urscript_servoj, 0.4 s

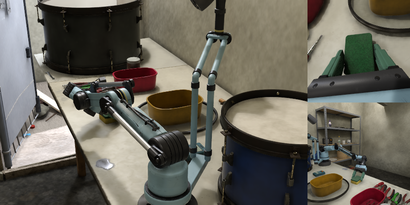R joints 33 81 110 -50 85 -91, 411 -468 827, -35 -68 -64, -87 49 -4, 71. Camera -335 873 1561, 36 -84 -41, -92 -39 -1
servoj([0.5846, 1.4205, 1.9114, -0.8727, 1.4855, -1.5870])
rq_move(62)

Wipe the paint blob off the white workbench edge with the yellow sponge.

servoj([0.5854, 1.4180, 1.9134, -0.8734, 1.5244, -1.6105])
